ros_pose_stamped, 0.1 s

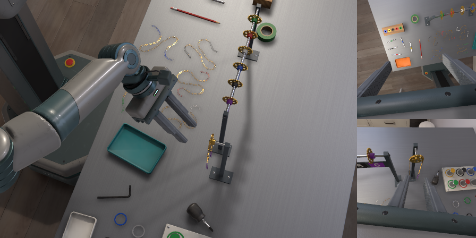R 655 -228 1105, 61 -9 -79, -15 -99 0, 35. L 592 278 1376, 0 0 -100, 0 -100 0, 128. Camera 819 -630 2207, -16 35 -92, 93 36 -2
right_pose: {position: {x: 0.6551, y: -0.2284, z: 1.1055}, orientation: {x: 0.943, y: -0.072, z: 0.324, w: 0.024}}
right_gripper: {position: 0.0353}
left_pose: {position: {x: 0.5924, y: 0.2784, z: 1.3763}, orientation: {x: 1.000, y: 0.000, z: -0.002, w: 0.001}}
left_gripper: {position: 0.1280}

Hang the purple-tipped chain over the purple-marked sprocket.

right_pose: {position: {x: 0.6689, y: -0.2352, z: 1.0631}, orientation: {x: 0.943, y: -0.072, z: 0.324, w: 0.024}}
right_gripper: {position: 0.0150}
left_pose: {position: {x: 0.5926, y: 0.2784, z: 1.3762}, orientation: {x: 1.000, y: 0.000, z: -0.001, w: 0.000}}
